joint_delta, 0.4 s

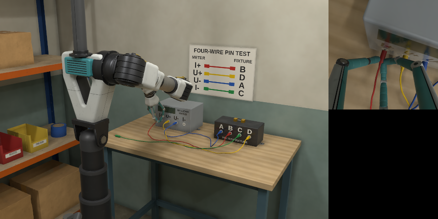R joints 68 7 -76 67 -138 76 -19, 680 98 54, 45 0 -89, -19 -98 -10, 4, tips 0 -14 199, 4 4 198, -4 3 196. Torso joints 462. Base. Camera -990 -990 716, 81 51 -28, 53 -85 0

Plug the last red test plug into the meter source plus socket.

R504493504471499486485539t500531487i469477480m530476480 B500500500
